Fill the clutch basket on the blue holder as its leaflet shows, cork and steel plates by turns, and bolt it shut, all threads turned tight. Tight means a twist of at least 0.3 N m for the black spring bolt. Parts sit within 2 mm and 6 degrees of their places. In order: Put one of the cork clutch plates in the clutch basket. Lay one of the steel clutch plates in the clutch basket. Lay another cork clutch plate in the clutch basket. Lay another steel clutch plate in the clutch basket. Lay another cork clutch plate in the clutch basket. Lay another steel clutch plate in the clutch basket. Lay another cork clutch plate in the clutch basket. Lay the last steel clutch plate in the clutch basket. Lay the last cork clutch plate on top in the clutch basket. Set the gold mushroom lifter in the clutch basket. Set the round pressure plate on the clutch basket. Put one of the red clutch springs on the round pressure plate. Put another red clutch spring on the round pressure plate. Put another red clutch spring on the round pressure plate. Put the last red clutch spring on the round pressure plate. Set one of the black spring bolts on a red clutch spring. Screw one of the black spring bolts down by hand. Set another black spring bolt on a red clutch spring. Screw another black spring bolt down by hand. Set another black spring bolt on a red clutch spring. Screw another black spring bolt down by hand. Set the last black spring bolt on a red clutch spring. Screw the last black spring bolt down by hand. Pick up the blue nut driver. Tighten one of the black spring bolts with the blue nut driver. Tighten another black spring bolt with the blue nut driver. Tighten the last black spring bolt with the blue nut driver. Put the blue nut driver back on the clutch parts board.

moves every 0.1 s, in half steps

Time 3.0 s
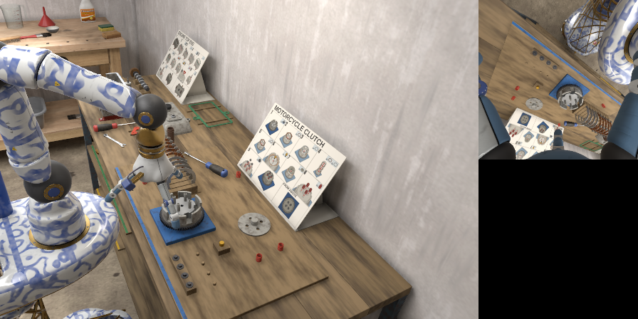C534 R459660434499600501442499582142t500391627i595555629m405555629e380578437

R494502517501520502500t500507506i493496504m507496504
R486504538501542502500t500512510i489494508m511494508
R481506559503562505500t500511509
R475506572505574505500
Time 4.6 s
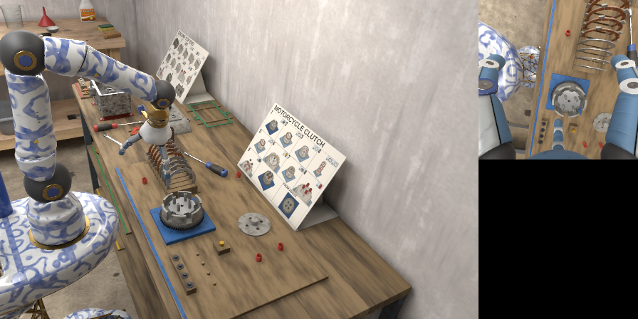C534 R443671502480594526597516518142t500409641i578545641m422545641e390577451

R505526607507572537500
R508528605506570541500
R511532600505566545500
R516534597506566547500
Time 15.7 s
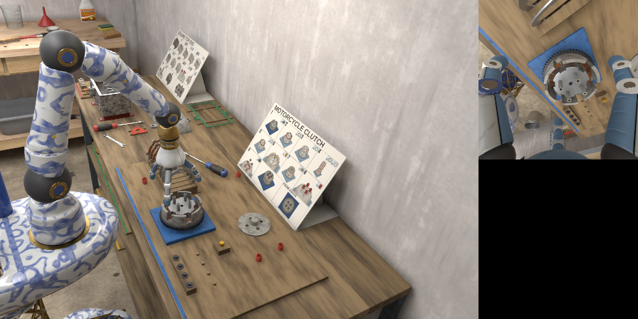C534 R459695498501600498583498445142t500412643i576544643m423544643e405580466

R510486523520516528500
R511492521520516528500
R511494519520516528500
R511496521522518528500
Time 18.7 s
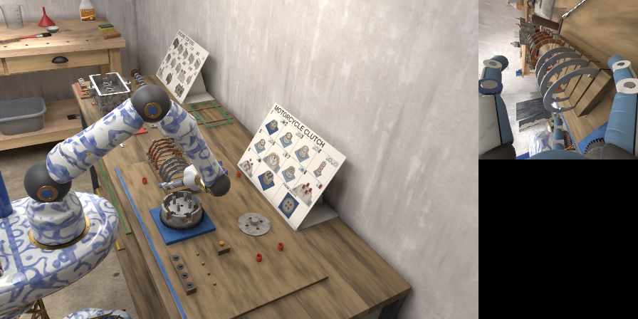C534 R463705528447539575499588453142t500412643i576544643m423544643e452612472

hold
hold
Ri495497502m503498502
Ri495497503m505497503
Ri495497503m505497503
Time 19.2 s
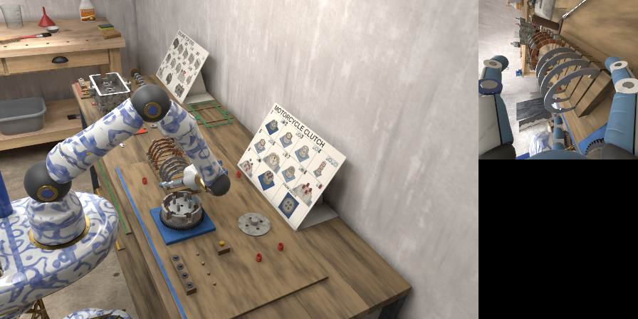C534 R463704528447539575499588453142t500412643i572542645m426543645e451612472

Ri494497502m505497502
Ri494497502m506497502
Ri494497502m506497502
Ri494497502m506497502
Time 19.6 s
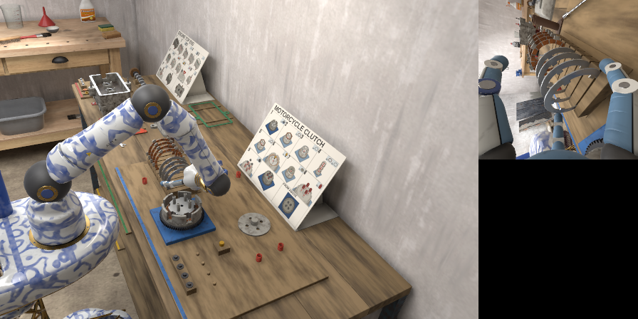C534 R463704528447539575499588453142t500412643i566539647m433539647e452612472

Ri494497502m506497502
Ri494496502m506496502
Ri494496502m506496502
Rm506496501
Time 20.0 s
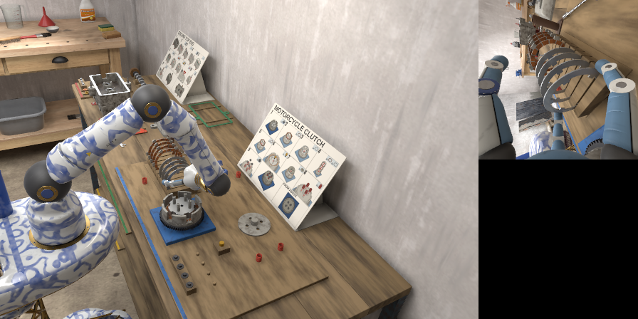C534 R463704528447540575499588453138t500412643i563535649m438536649e452612472

Ri494498501m506497501
R500496500m506497501
R500476500m506498501
R500452498m507499501
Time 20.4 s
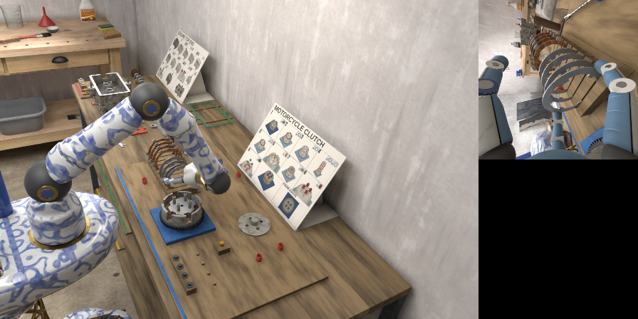C534 R463703528447539575498588453137t500412643i562535649m439534649e451611472

R499438498497498495500
R499436496492496490500
R501442494486490482500m506499501
R502450490481486477500
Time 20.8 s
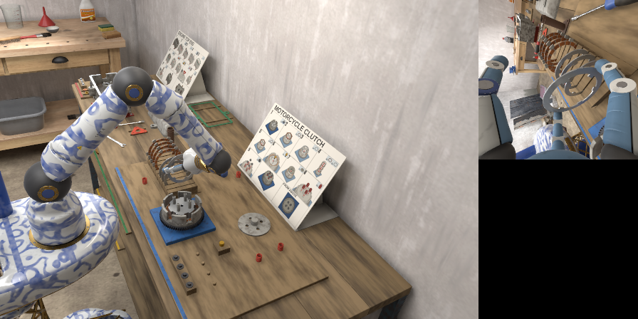C534 R463690527448547571507585448137t500412643i563535649m440534649e442600471

R501456490480484474500
R499462487478484472500
R498468485478484472500
R497476481478484472500
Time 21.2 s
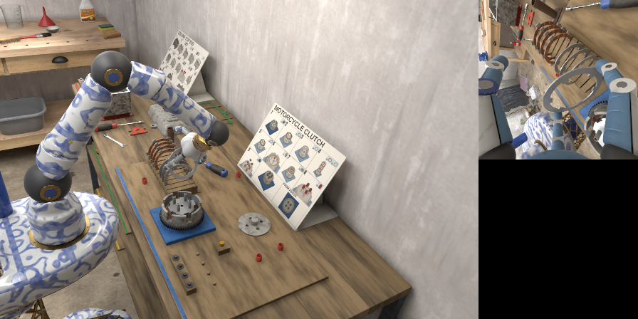C534 R463682524453570554532571437137t500412643i563535649m440534649e430592471

R498484477478484472500
R496492474478484472500
R495498472478484472500
R494504467478484472500
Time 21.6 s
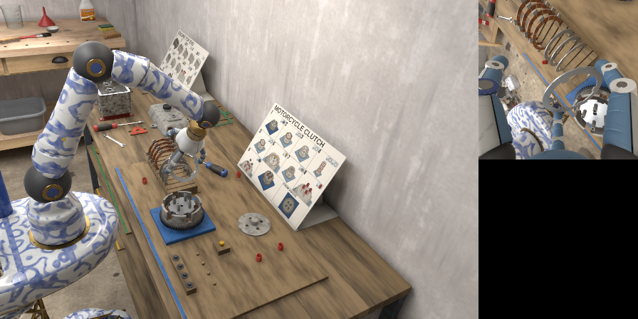C534 R462682517464586537552552432137t500412643i563535649m440534649e420586470

R493508465478484472500
R493510465478486472500
R493512465478486472500
R493512463478484472500
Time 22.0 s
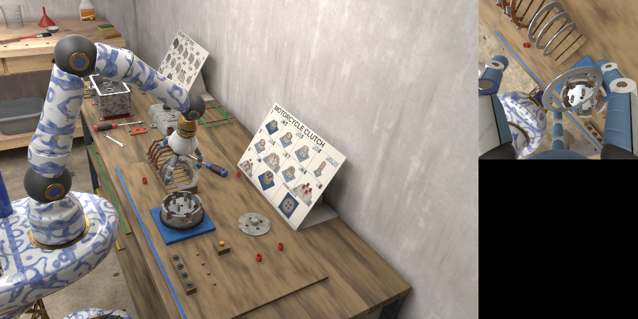C534 R461685509480596520568529432136t500412643i563535649m440534649e412583467

R494512461476484471500
R494512461476484471500
R495514464478484472500
R495518464478484472500
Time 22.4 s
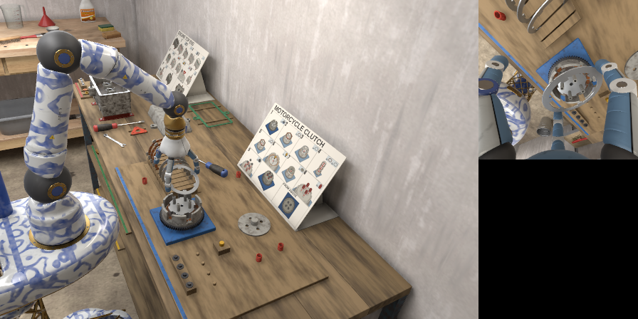C534 R460687502496600505578506437136t500412643i563535649m440534649e404580464

R497532464478486472500
R496544468478486474500
R498554477483488477500
R500554485488490482500
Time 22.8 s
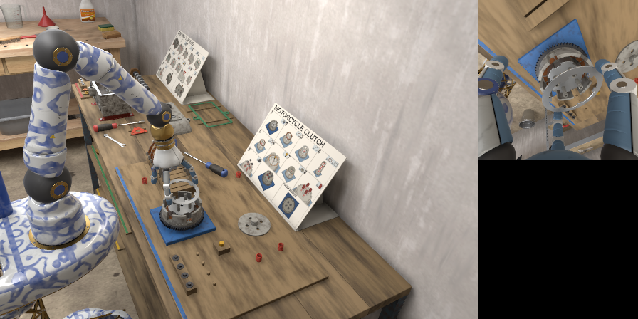C534 R460698494517598490583481447136t500412643i563535649m440534649e402580465

R500534494
hold
hold
hold
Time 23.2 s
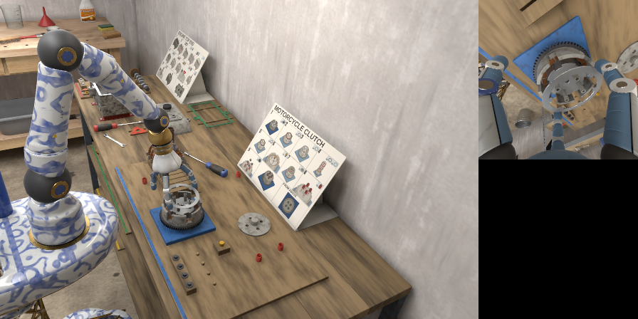C534 R460701494519598489583478449136t500412643i563535649m440534649e403580467

R500510498498500500500
R499520498
R498524500
R498522500
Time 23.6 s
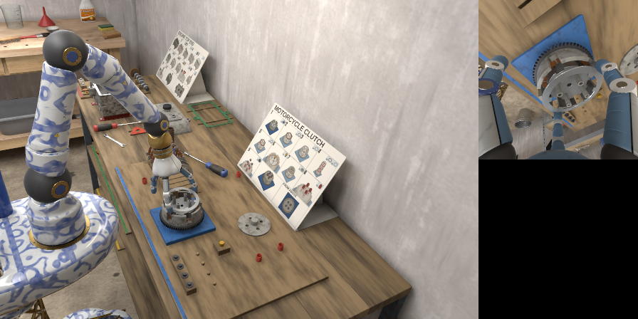C534 R460704493519597488583477449136t500412643i563535649m440534649e404581470

R498522500
R498522500
R500526500500498502500
R500528500
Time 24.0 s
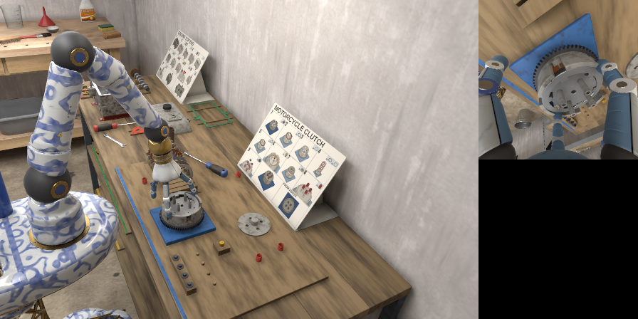C534 R460710493518597488584478450136t500412643i563535649m439533649e407583473

R500522500
R500516500m505500501
Ri495498501
R501504502
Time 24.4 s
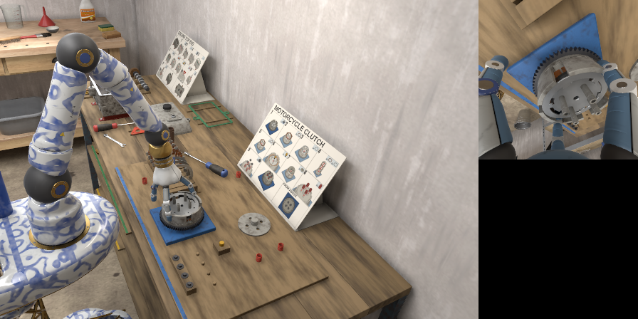C534 R460713493519597487583478450136t500412643i562535649m440533649e409584476

R498500500
R497500497
Ri496497501m505500501
R500500502
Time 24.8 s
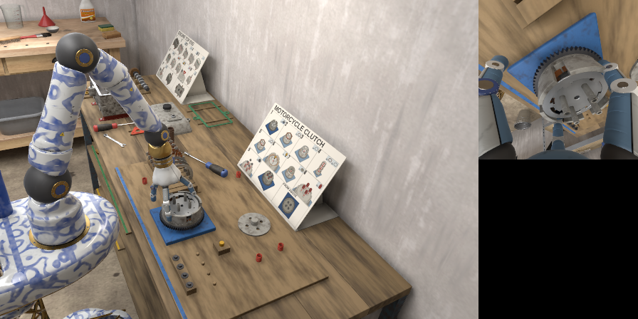C534 R459713493519597488583478450136t500412643i562535648m440534649e409584476

Ri495497502
hold
hold
R502500500501498502500
R502498500505498505500
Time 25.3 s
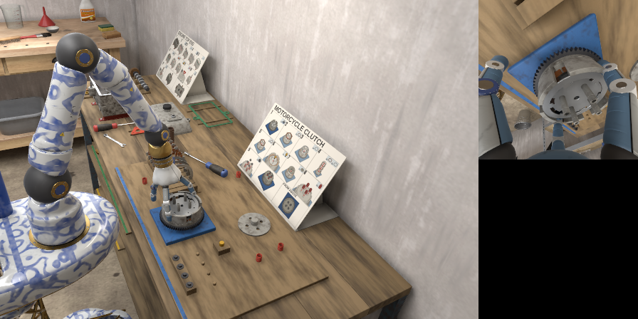C534 R459712493518598488584478450136t500412643i562536649m439534649e409584476

R502498499506500510500
R502498499505500512500
R502498499
hold
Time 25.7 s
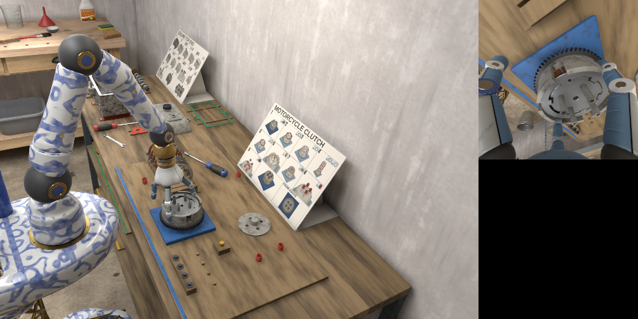C534 R460712493512599492585485449135t500412643i562534649m440533649e411584473

hold
hold
R500496500506500508500
R500490498511500513500
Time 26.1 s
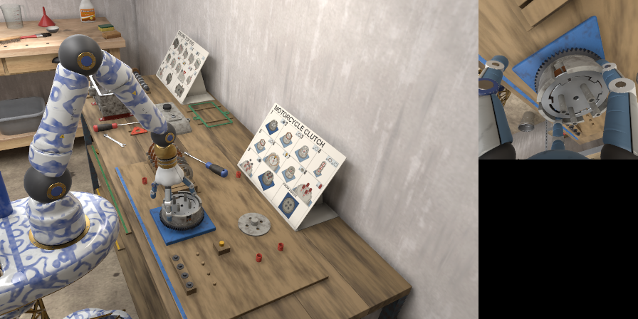C534 R460711493508599494585490448136t500412643i562534649m440534649e412584472

R501486496511500515500
R499486498509500515500
R500492500506500510500
hold
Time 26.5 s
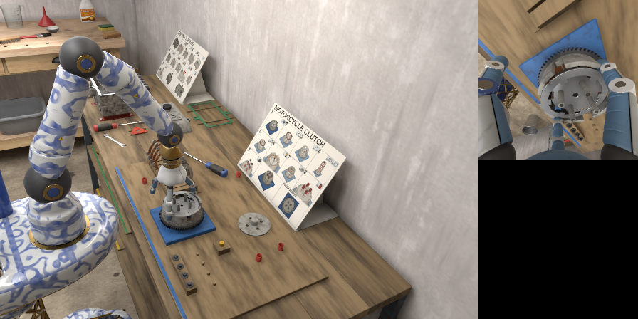C534 R459709493500600500585500448135t500412643i562533649m440534649e414583468

hold
R502498500500502500500
R504498499
R504502499
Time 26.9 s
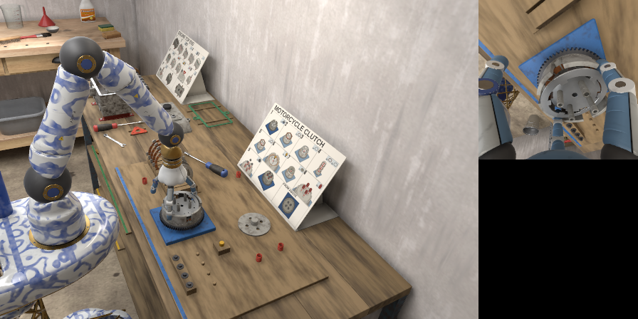C534 R460709493500600500585500447135t500412643i562533649m440533649e414584468

R502506500
R500510500497500495500
R500510500494500490500
R498508501494500490500
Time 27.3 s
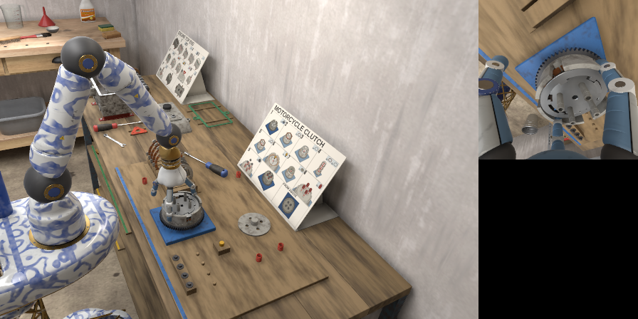C534 R460711493504600497585495447135t500412643i562533649m440533649e414584470

R500504502496500491500
R500502502
R500500500499500498500
R500500500
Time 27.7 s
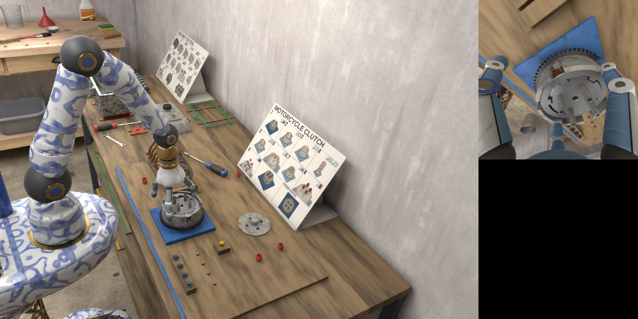C534 R460712493508600496584491447135t500412643i562533649m440534649e413584471

hold
Ri497499501m504500501
Ri499500500m501500500
Ri501500500m499500500
Rt500498500i501501500m499501500
Rt500497499i502501500m498501500
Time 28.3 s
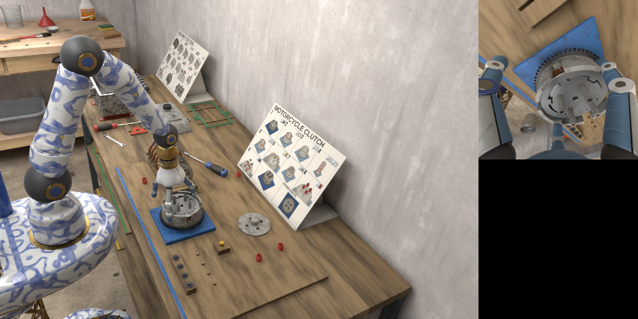C534 R460712493508600496584491447137t500412643i563534649m438534649e413584471

Rt500497500i502502501m498502501
Rt500496499i506504499m493505499
Rt500495497i513509494m485511493
Rt500494495i518513488m479514487
